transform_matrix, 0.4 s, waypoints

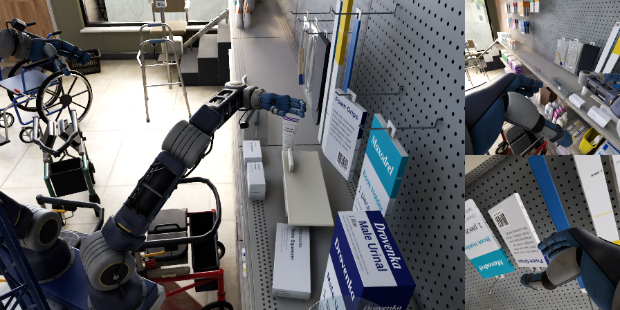R 702 -449 279, -68 -70 20, 68 -71 -15, 48, tips 12 9 105, 18 70 105, 3 69 105, -10 70 102. L 436 62 443, 21 -77 -61, -97 -25 -2, 81, tips 13 10 103, 18 -89 104, 3 -89 105, -11 -90 102. Camera -261 -724 837, 73 36 -58, 43 -90 -1
right matrix: -0.250 0.684 -0.685 0.702 -0.035 -0.713 -0.700 -0.449 -0.968 -0.151 0.203 0.279; gripper: 0.048; thumb: 0.012 0.009 0.105; index: 0.018 0.070 0.105; middle: 0.003 0.069 0.105; ring: -0.010 0.070 0.102
left matrix: 0.133 -0.969 0.208 0.436 -0.592 -0.246 -0.767 0.062 0.795 -0.021 -0.606 0.443; gripper: 0.081; thumb: 0.013 0.010 0.103; index: 0.018 -0.089 0.104; middle: 0.003 -0.089 0.105; ring: -0.011 -0.090 0.102

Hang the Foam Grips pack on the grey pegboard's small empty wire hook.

done
